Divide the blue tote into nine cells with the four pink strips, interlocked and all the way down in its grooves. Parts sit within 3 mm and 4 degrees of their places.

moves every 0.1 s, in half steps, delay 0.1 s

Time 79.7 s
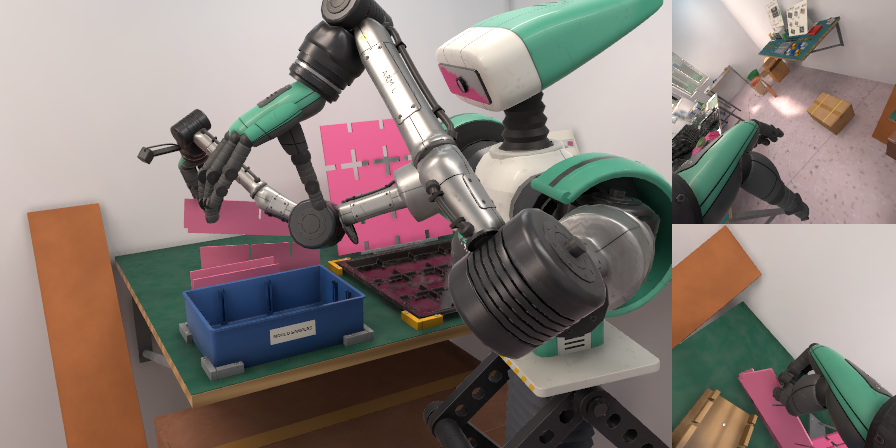C516 R420591618519596522456488589000t519539624i524552626m504550625r490543556l478542551e488590557 L480546433500600500598500520096t515512623i521394624m504394625r487393622l472396602e538550379

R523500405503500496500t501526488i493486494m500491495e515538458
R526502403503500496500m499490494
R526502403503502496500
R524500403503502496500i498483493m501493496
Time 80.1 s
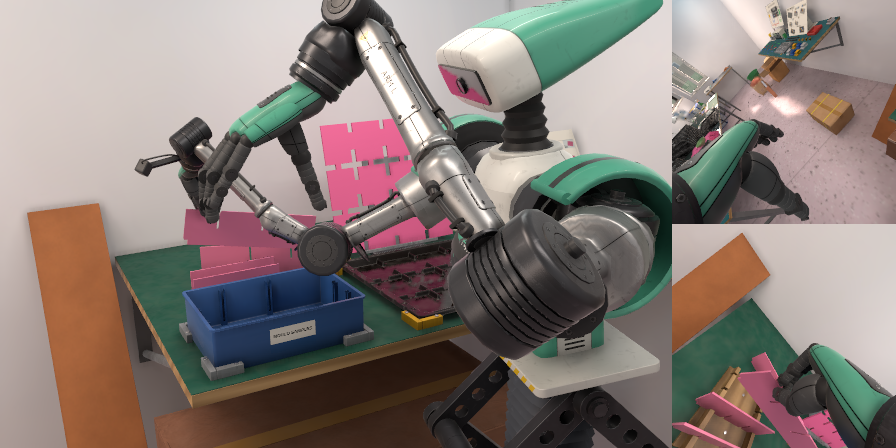C516 R425592597521595525455487589000t518538624i520551626m505549624r490543556l478542551e492599547 L480546433500600500598500520096t515512623i521394624m504394625r487393622l472396602e538551379

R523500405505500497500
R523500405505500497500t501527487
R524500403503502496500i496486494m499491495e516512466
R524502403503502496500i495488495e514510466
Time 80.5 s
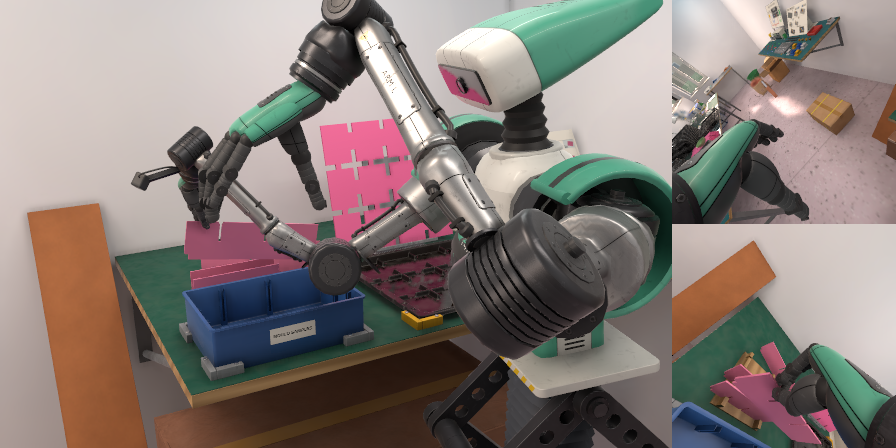C516 R430592576522594528455485588000t518538624i525550625m507551625r490543556l478542551e496604537 L480546433500600500598500520096t515512623i521394624m504394625r487393622l472396602e538551379

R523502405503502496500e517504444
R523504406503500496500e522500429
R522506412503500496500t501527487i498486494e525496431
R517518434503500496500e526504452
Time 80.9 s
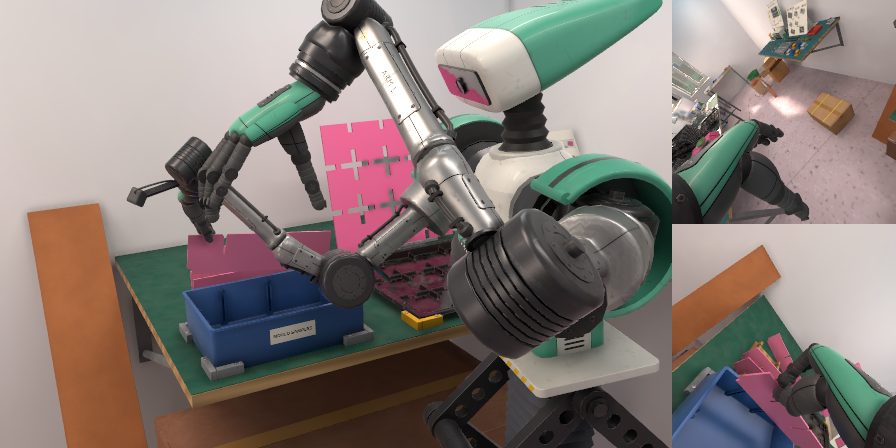C516 R435593556524593529455484588000t517538624i522550626m507551624r490543556l478542551e500605526 L480546433500600500598500520096t515512623i521394624m504394625r487393622l472396602e538551379

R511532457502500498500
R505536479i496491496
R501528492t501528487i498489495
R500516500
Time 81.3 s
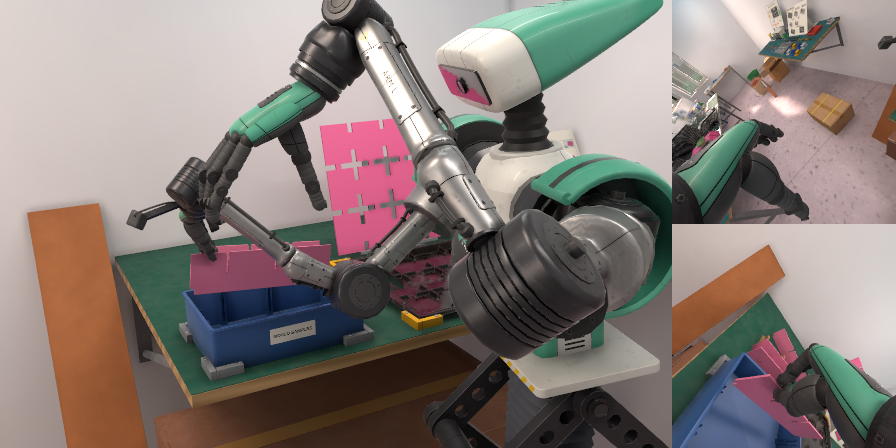C516 R438600548524592531455483588000t517538624i523550626m507551625r490543556l478542551e505608519 L480546433500600500598500520096t515512623i521394624m504394625r487393622l472396602e538551379

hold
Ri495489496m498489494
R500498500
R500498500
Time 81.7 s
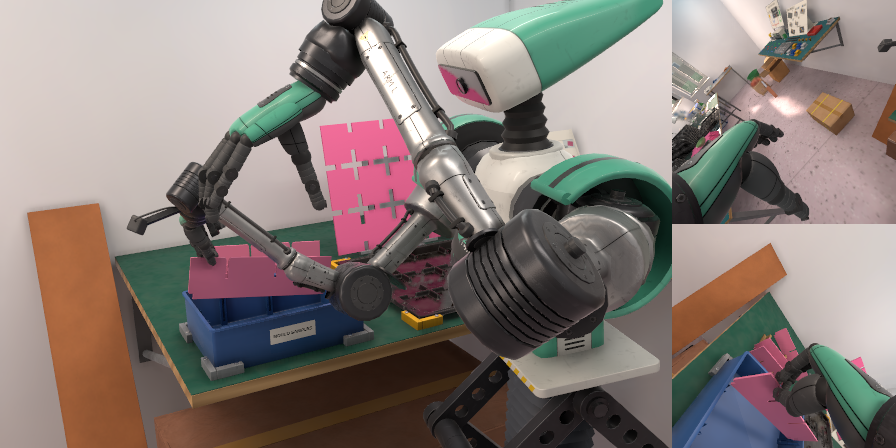C516 R438601548525592531455483588000t517539624i525551626m506552625r490543556l478542551e506608519 L480546433500600500598500520096t515512623i521394624m504394625r487393622l472396602e538551379

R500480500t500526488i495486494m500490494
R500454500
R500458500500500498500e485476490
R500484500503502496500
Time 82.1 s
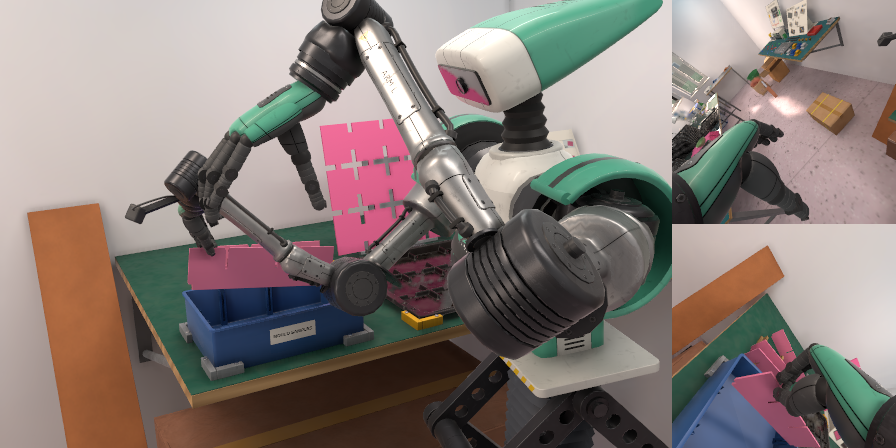C516 R437595548525592531455483588000t517539624i524551626m506552625r490543556l478542551e504606519 L480546433500600500598500520096t515512623i521394624m504394625r487393622l472396602e538551379

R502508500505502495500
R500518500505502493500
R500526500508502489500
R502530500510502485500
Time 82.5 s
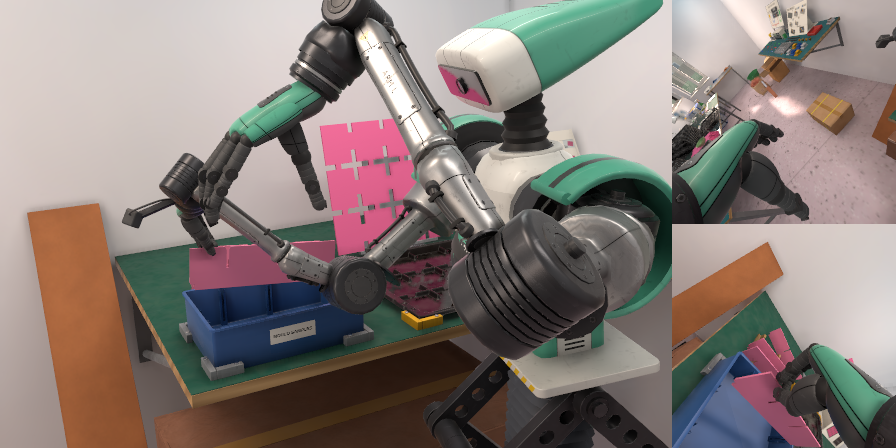C516 R438597548530590533456482588000t517539623i524551626m507552625r490543556l478542551e504605518 L480546433500600500598500520096t515512623i521394624m504394625r487393622l472396602e538551379

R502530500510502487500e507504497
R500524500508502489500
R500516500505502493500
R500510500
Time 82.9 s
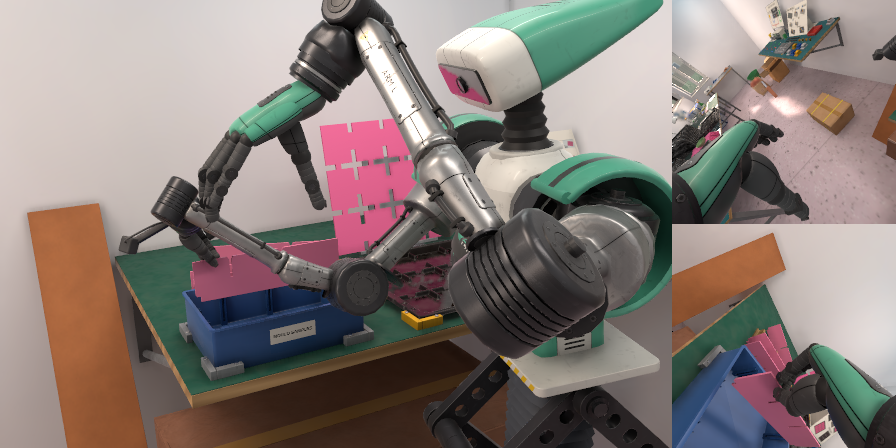C516 R438602548538584538455480587000t517539623i524551626m507552625r490543556l478542551e505606518 L480546433500600500598500520096t515512623i521394624m504394625r487393622l472396602e538550379

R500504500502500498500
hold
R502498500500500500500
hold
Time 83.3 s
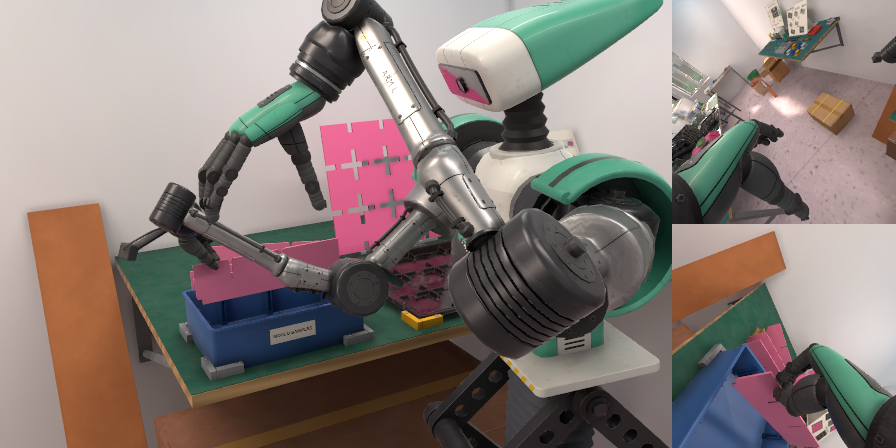C516 R438603548539583539455480587000t517539623i524551626m507552625r490543556l478542551e505606518 L480546433500600500598500520096t515512623i521394624m504394625r487393622l472396602e538551379

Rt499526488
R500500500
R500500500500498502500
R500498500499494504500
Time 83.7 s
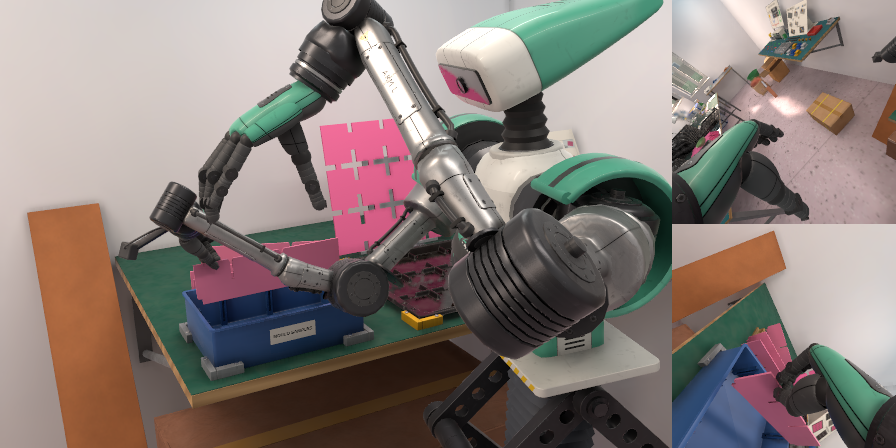C516 R438603548539583539455480587000t516539623i524551626m507552625r490543556l478542551e505606518 L480546433500600500598500520096t515512623i521394624m504394625r487393622l472396602e538550379

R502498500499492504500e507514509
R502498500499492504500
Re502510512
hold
